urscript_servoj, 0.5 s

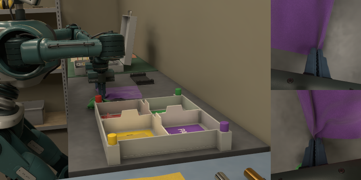R joints 92 18 -99 116 88 -80 7, 331 -6 17, 0 2 -100, 100 1 0, 2. L joints 93 59 -101 133 86 -82 -16, 326 205 17, -1 0 -100, -100 -1 1, 2. Torso joints 306. Base. Camera 232 -1376 401, 17 95 -25, 98 -19 -4
servoj([1.6144, 0.3175, -1.7354, 2.0265, 1.5341, -1.3957, 0.1250]) # right
rq_move(250) # right
servoj([1.6183, 1.0333, -1.7680, 2.3137, 1.4935, -1.4395, -0.2831]) # left
rq_move(250) # left
set_torso([0.306])
set_base([0.000, 0.000, 0.0000])

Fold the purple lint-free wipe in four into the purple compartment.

servoj([1.6090, 0.3156, -1.7416, 2.0492, 1.5294, -1.3976, 0.1495]) # right
rq_move(201) # right
servoj([1.6090, 1.0437, -1.7741, 2.3421, 1.4769, -1.4368, -0.2632]) # left
rq_move(200) # left
